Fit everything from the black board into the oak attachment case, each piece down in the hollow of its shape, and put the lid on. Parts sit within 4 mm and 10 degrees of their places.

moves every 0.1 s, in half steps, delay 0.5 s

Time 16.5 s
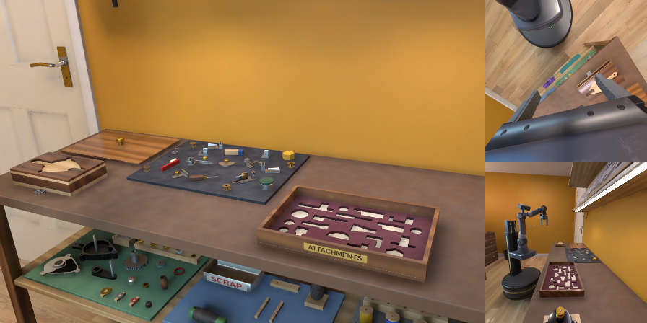C522 R349552491500600499441500581110e307521424

R500500498
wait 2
Re499492498
Re497486495
Re497482495
Re497480495
Re495478495
Re496474493
R500502498e496472493
Re496470493
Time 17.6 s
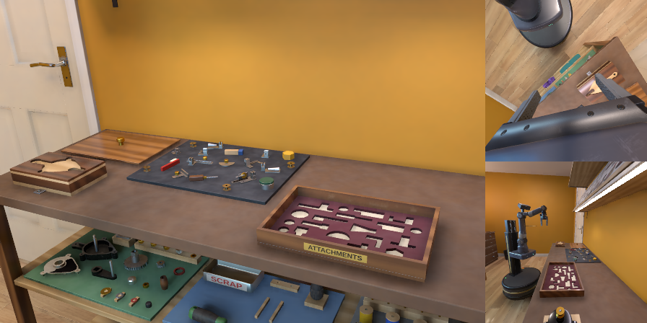C522 R349552491500600499441500581110e306519423

Re496466493
Re495464495
Re497462495
Re497460495
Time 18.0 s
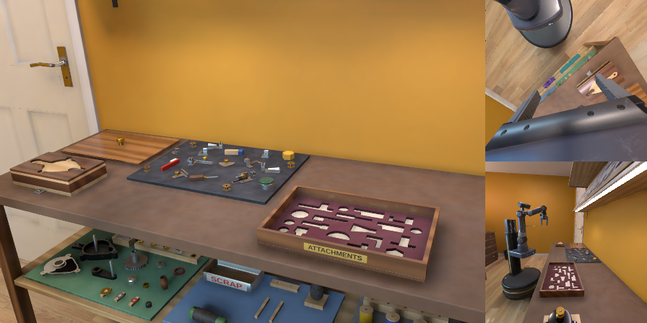C522 R349552491500600499441500581110e305514422

Re497458495
Re499458498
Re499460498
Re499460498
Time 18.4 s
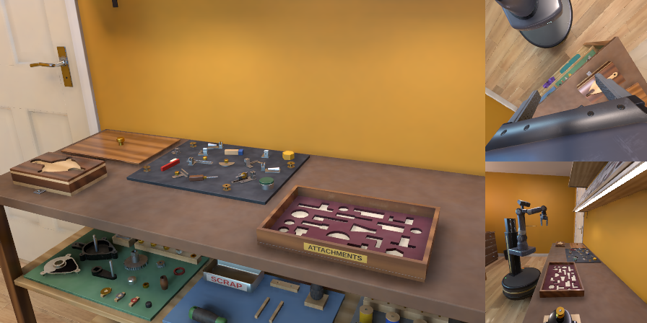C522 R349552491500600499441500581110e305507421

Re500460500
Re500460500
Re500460500
Re501460502
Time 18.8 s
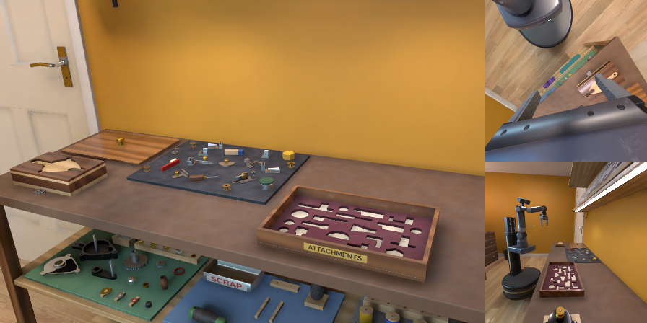C522 R349552491500600499441500581110e304498420

Re501458502
Re503458505
Re503460505
Re503460505
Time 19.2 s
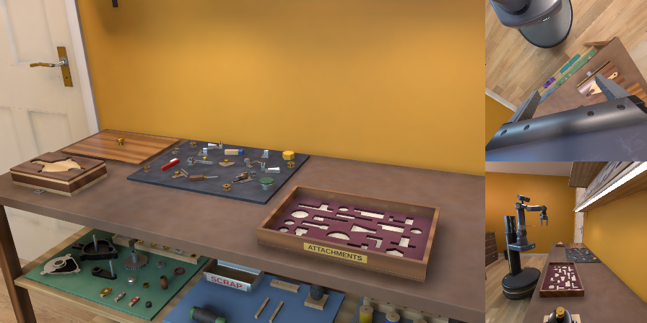C522 R349552491500600499441500581110e304489420

R500498498e504460507
Re504460507
Re506460508
Re506462510
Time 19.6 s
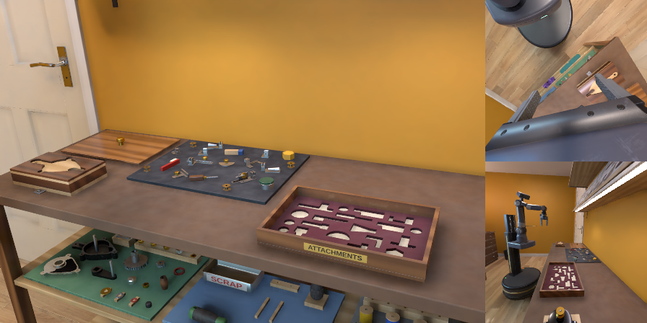C522 R349552491500600499441500581110e305480421

Re504470507
R500498500e503476505
Re503480505
Re503482505
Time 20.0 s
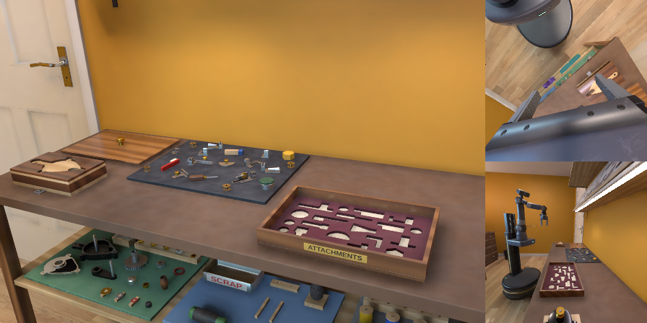C522 R349552491500600499441500581110e306471422

R500498498
Re500492500
hold
hold
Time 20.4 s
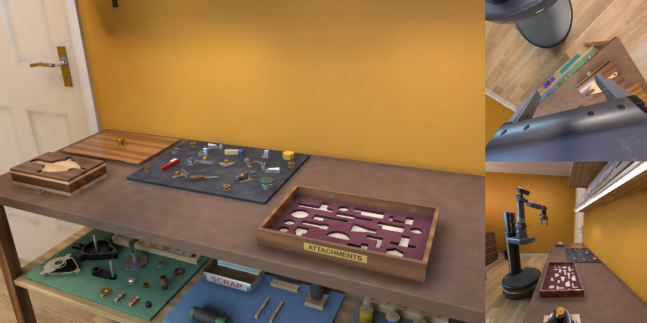C522 R349552491500600499441500581110e307464424

hold
hold
B501498501
B504493504
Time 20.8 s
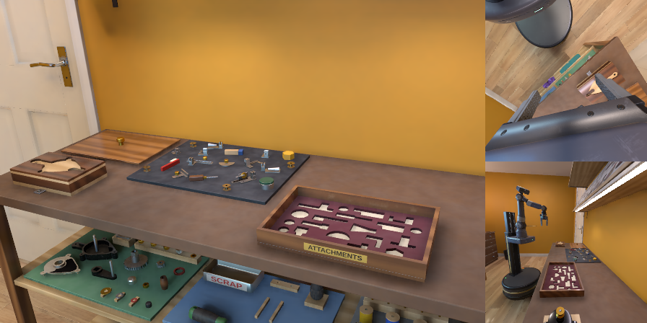C522 R349552491500600499441500581110e307462425

B509487508
B514480512
B518473517
B521468520
B525463524
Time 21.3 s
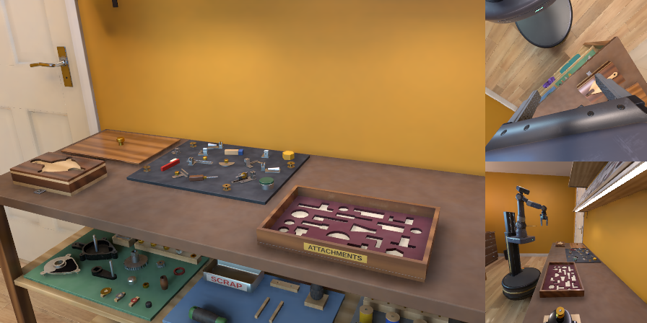C522 R349552491500600499441500580110e308461425

B528458526
B532453529
B535449532
B537447534
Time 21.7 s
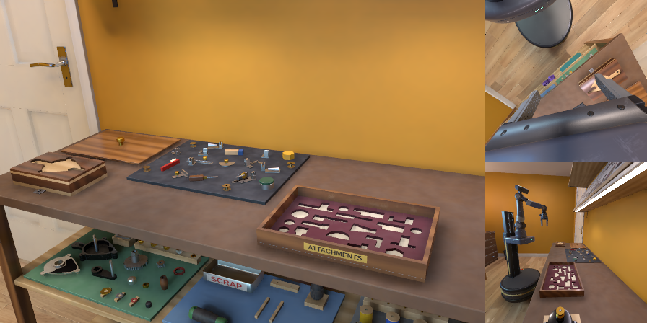C522 R357552489500600499437500578110e316461422

B538445535
B538444535
B540442537
B540443536
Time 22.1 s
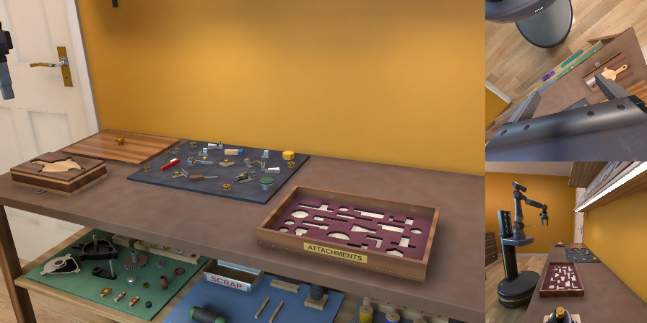C522 R372552486500600499431500572110e336461417

B539443536
B538445535
B536448533
B534450532
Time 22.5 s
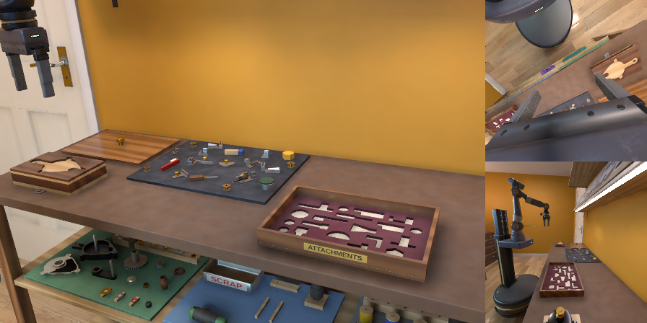C522 R392552485500600499424500564110e363461412

B531454529
B528458526
B525463523
B521469519
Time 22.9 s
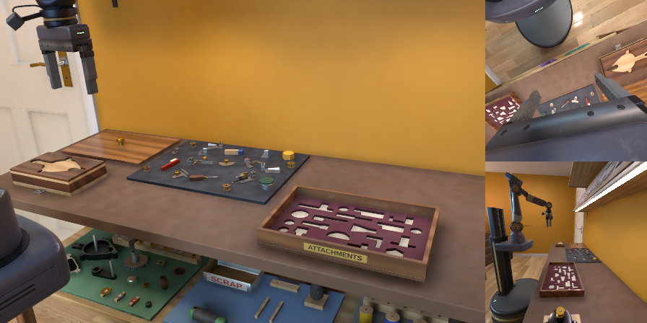C522 R412552487500600499417500556110e391461411

B517475516
B513481512
B508487508
B504494504
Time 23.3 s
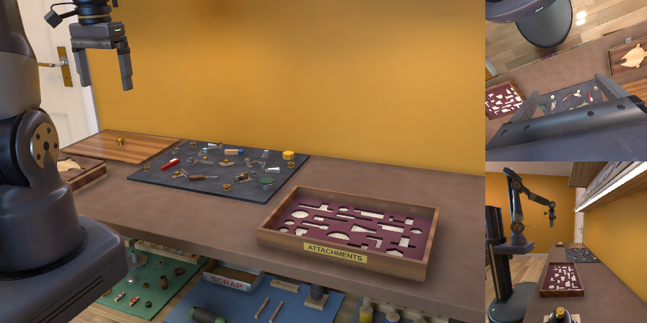C522 R428552489500600499412500548110e415461412

R499498498
hold
hold
hold
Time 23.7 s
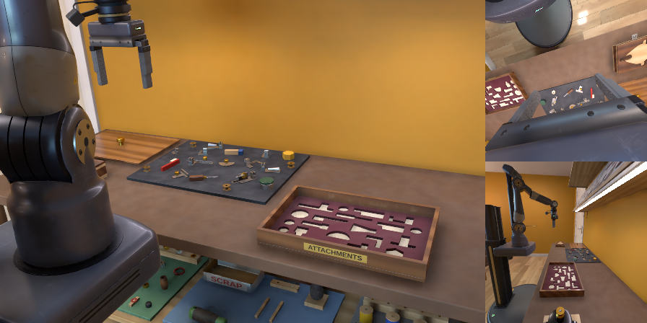C522 R435552491500600499410500544110e427461413

R505506503500502500460
R511514513500506500460
R528536536502516500460
R544562558502526500460
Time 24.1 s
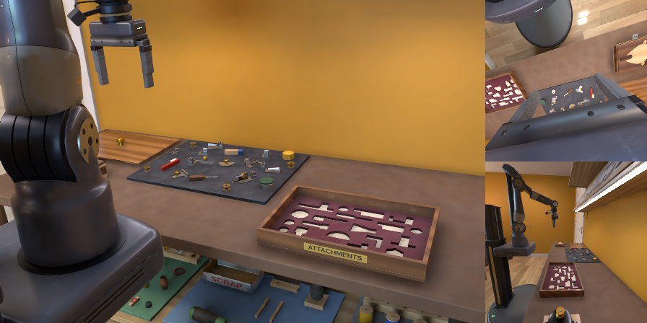C522 R436552491500600499410500544110e429461414

R559584580500536500460
R570600595500542500460
R577608601500544500460
R577608601502544499461
R576608603502546499500
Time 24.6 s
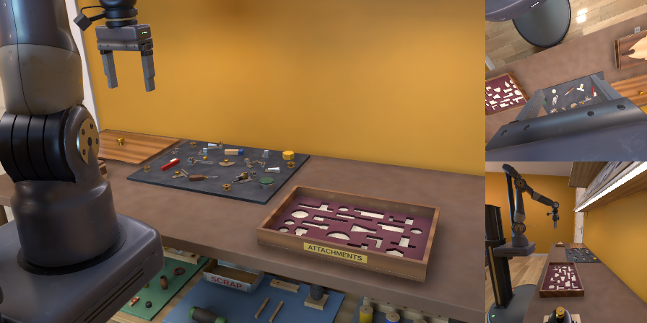C522 R439556495500600500413500550089e430462419

R576608603502546499500
R578608601502546499500
R575606598502544499500
R566594586502540500500
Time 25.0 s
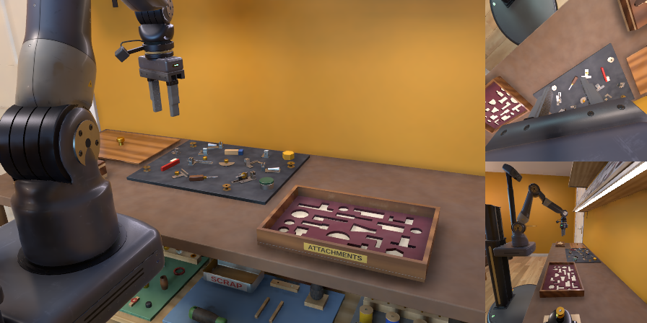C522 R453577515499600499432500573053e438471447

R550572567502530500500
R533544543502520499500
R516520520502510499500
R506504508
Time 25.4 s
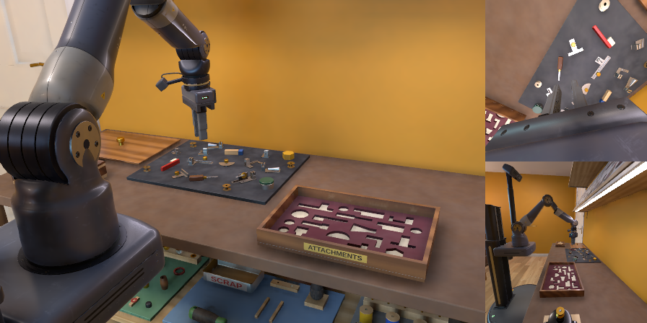C522 R469601538500600499460501592023e449493473

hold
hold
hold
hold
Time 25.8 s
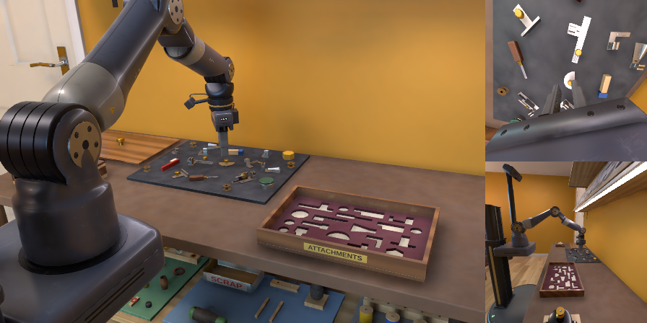C522 R481617553499600499483501599023e457515485

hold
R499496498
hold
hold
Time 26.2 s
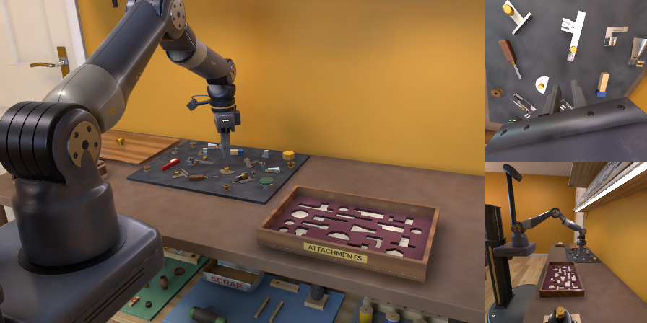C522 R481618554500600500484500599023e457517485

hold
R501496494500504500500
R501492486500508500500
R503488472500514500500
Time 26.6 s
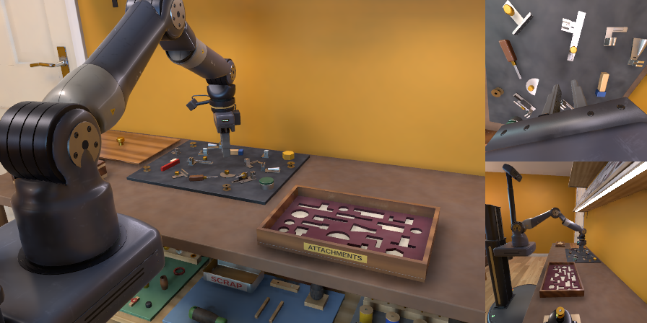C522 R481618554500600500484500599023e457516485

R502488457500524500500
R503492443500532500500
R503496435500536500500
R503502437500534500500
R502504449500528500500
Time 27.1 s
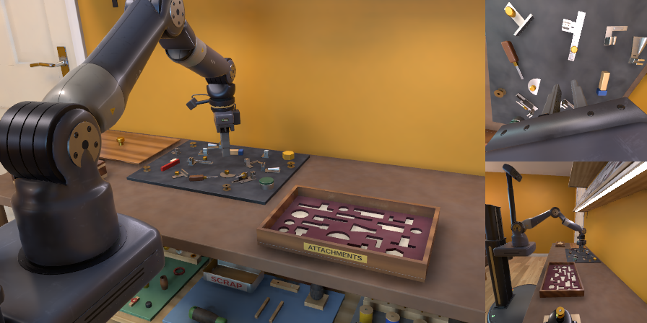C522 R481617553500600500487500599023e457515485

R502504467500518500500
R502504484500508500500
R501500494500504500500
hold
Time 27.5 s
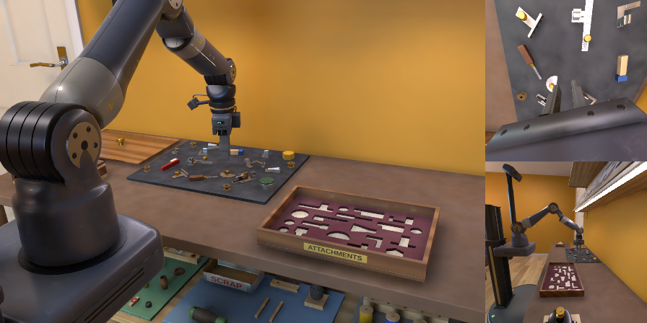C522 R482616541500600500510500600023e458505479

hold
hold
R499510498
R499522498
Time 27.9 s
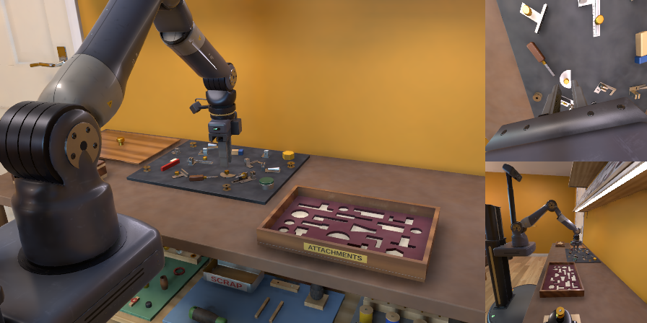C522 R482617534500600500524500597023e458502476

R500526498
R500524498
R500516498
R500508500
R500504498
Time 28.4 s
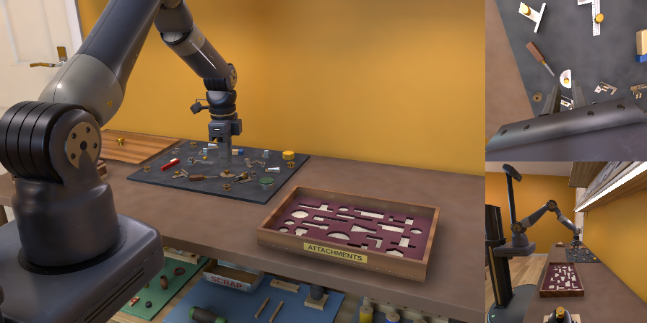C522 R482618534500600500525500597023e459502477

hold
hold
R500498498500500500485
hold
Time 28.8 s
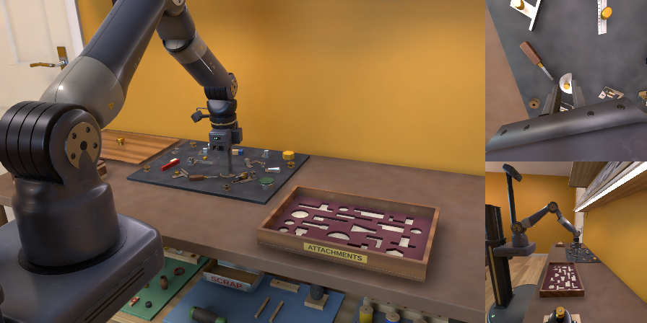C522 R482623534500600500525500597023e459505478

hold
hold
hold
R499498498500500500496
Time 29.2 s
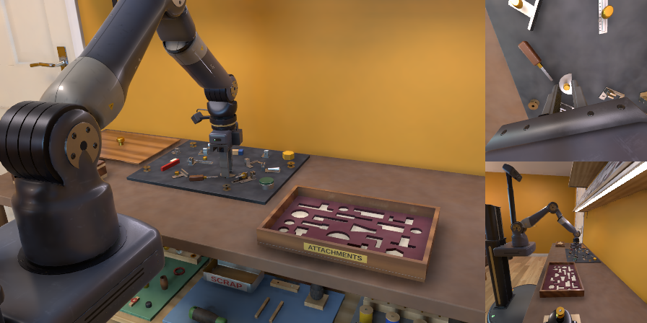C522 R482624534500600500525500597023e459506479

R499498498500500500504
hold
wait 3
R500488498
R500474498
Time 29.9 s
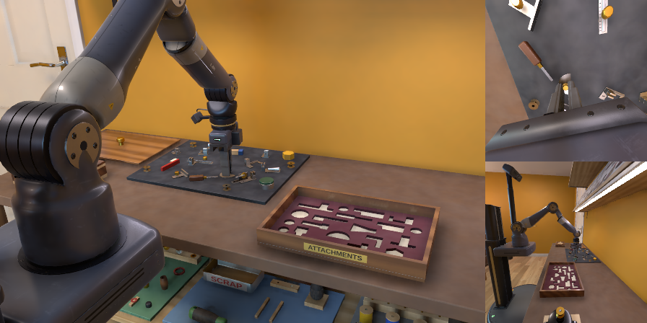C522 R482624534500600500525501597011e459506479

R500462498
R503456495500496500500
R512458482500482500500
R522468468500466500500
R535484451500450500500
R541494440500436500500
R545498435500430500500
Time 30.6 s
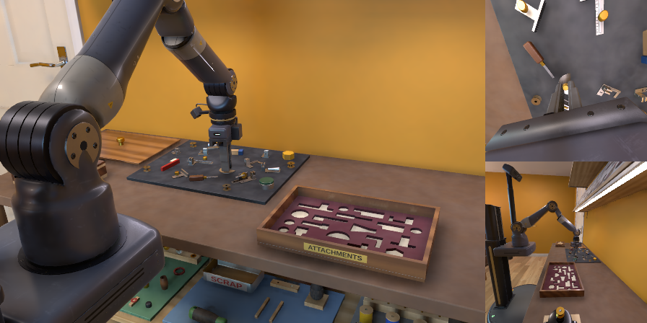C522 R482619534500600500525500597011e459503477

R547498431498426500500
R547498431498426500500
R548498429500424500500
R547498431500426500500
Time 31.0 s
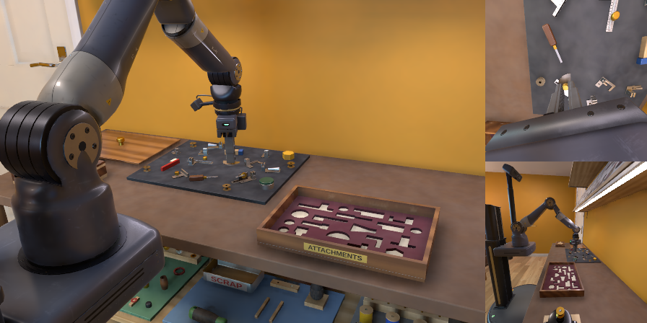C522 R487613527500600500501500600011e460497472

R547498431500426500500
R545500433498426500500
R545498433499426498500
R547498433500426498500
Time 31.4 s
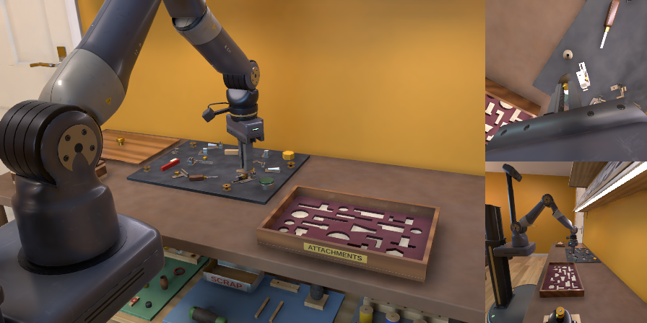C522 R497613513500600499448500585011e466493464

R547498431500426500500
R545500433500426500500
R545500431500424500500
R547498431498424500500
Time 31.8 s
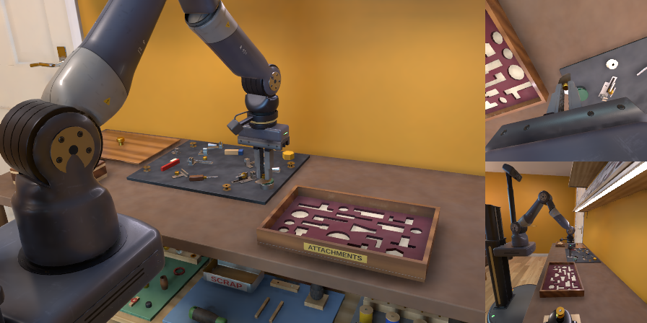C522 R508613498499600500410499544011e472490457

R547498433498426500500
R547498433500426498500
R547500433500426498500
R545504433500428500500
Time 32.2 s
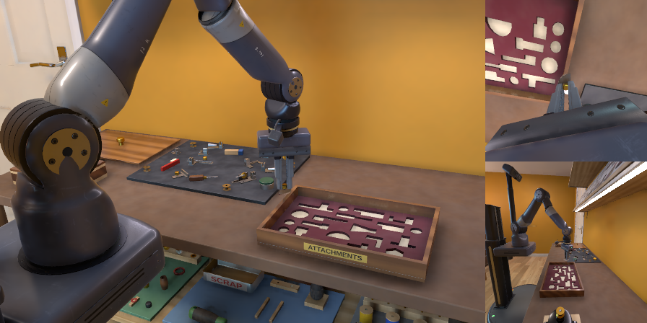C522 R518613483499600500401499489011e478489449

R545508435498428500500
R538508443498436500500
R530510454500448500500
R519508472500468500500
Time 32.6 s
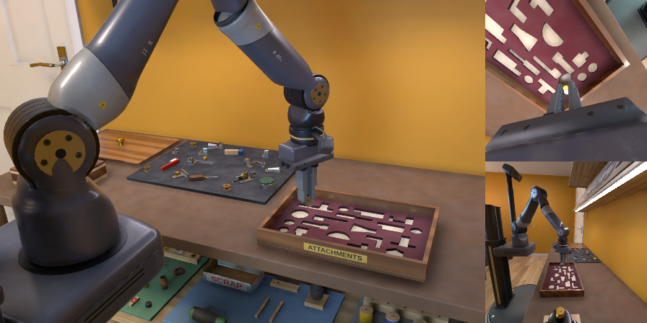C522 R529613468499600500423499437011e484488441

R508504485500484500500
R501502494
hold
hold
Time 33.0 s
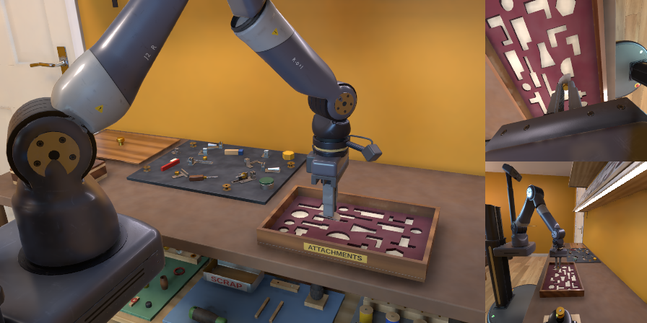C522 R538614455499600499465499406011e490490433

hold
hold
hold
hold
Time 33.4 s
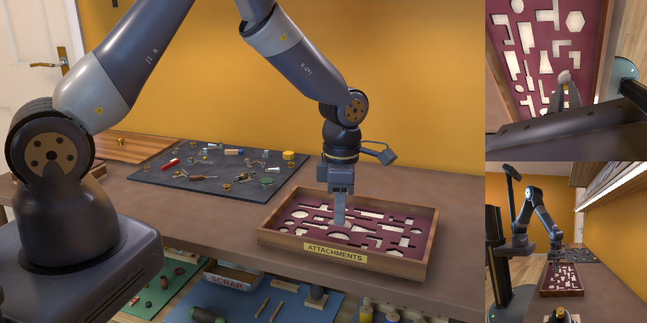C522 R541616451499600500481499402011e492492431

hold
R498500501
hold
R498498500
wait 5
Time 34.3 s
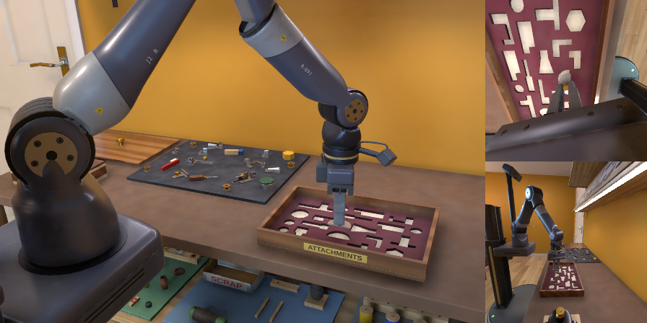C522 R541616451499600500480499402011e492492431

hold
R498514501500498498500
R497526505
R497530505
R498524501
R498518500
R500512500
R500508500
R498508500
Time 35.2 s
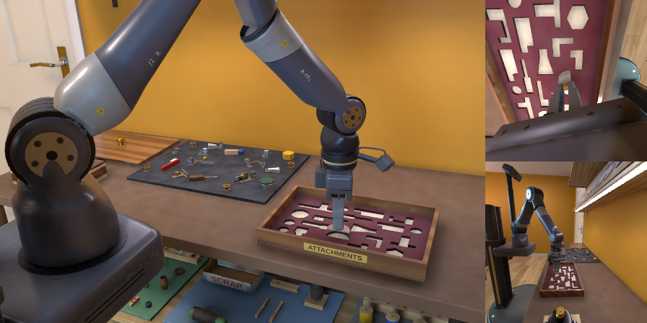C522 R541620452500600500481500402011e493493432

hold
hold
R500500500500500500510
R500500500500500500506
